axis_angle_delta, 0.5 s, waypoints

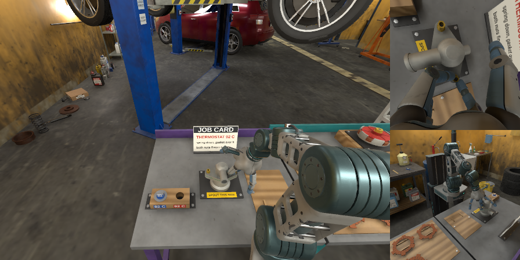R 503 -37 962, 32 19 -93, 51 -86 0, 10, tips 0 -13 155, 103 0 153, 0 16 158, -97 0 156. Base. Camera 25 160 1558, 79 -3 -61, -4 -100 0

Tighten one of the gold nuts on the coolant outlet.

position: 0.2 0.0 -0.3; rotation: -0.42 -0.07 0.91 0.1; gripper: 3.0; thumb: 0.0 -1.4 0.3; index: 1.9 0.0 -1.3; middle: 0.0 0.6 0.0; ring: -2.3 0.0 -1.5
base: 0.0 0.0 0.0
